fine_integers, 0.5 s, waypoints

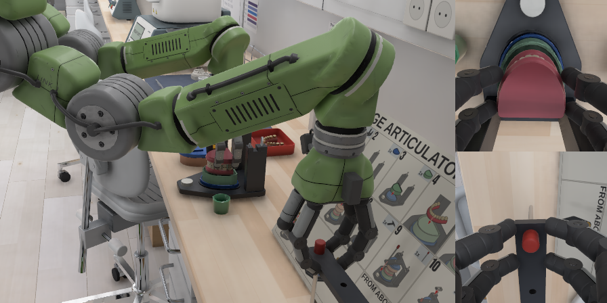R 437 -435 1010, 0 0 -100, 100 -1 0, 21, tips 18 -19 145, 18 19 145, -18 19 145, -18 -19 145. L 446 58 929, 0 0 -100, 2 100 0, 50, tips 19 33 146, 18 -32 146, -18 -40 147, -18 41 147. Base. Camera 150 -924 1396, 27 87 -41, 96 -28 4
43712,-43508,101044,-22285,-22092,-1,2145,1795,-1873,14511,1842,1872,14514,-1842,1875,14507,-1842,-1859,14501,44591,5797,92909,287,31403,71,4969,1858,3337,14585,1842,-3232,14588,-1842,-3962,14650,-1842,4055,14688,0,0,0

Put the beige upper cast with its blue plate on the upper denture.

43742,-43516,101112,-22311,-22117,49,647,1816,345,13483,1942,-1428,12814,-1742,-1625,12507,-1742,1641,12501,43546,7190,95492,-2920,31286,84,8549,1858,5139,14686,1842,-5148,14654,-1842,-5446,14658,-1842,5488,14694,12,-2,0
